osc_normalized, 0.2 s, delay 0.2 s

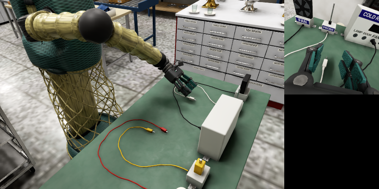R 782 116 935, 85 0 -53, -1 -100 -1, 54. Camera 1130 -725 1583, -50 62 -60, 81 59 -6

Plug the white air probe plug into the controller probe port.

[0.003, 0.006, -0.003, 0.000, 0.000, 0.000, 0.04]
